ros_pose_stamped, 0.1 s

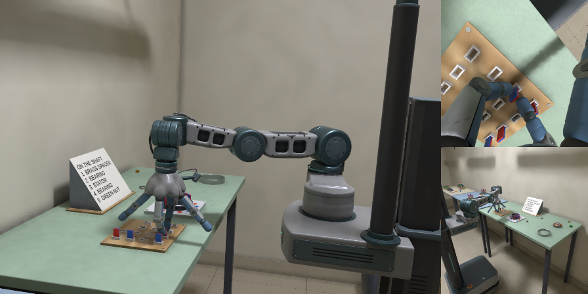R 493 124 39, 0 0 -100, -3 100 0, 15, tips 0 -17 158, 124 0 138, 0 17 158, -124 0 138. Base. Camera 106 1176 456, 22 -96 -16, -97 -23 5
pose: {position: {x: 0.4930, y: 0.1241, z: 0.0393}, orientation: {x: -0.016, y: 1.000, z: 0.000, w: 0.002}}
gripper: {position: 0.0147}
thumb: {thumb_x: 0.0000, thumb_y: -0.0167, thumb_z: 0.1579}
index: {index_x: 0.1236, index_y: 0.0000, index_z: 0.1385}
middle: {middle_x: 0.0000, middle_y: 0.0169, middle_z: 0.1576}
ring: {ring_x: -0.1241, ring_y: 0.0000, ring_z: 0.1380}
base: {forward: 0.0000, left: 0.0000, turn_left: 0.000}

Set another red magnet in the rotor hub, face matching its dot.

gripper: {position: 0.0044}
thumb: {thumb_x: 0.0000, thumb_y: -0.0107, thumb_z: 0.1579}
index: {index_x: 0.1235, index_y: 0.0000, index_z: 0.1383}
middle: {middle_x: 0.0000, middle_y: 0.0120, middle_z: 0.1576}
ring: {ring_x: -0.1236, ring_y: 0.0000, ring_z: 0.1385}
base: {forward: 0.0001, left: 0.0000, turn_left: 0.000}
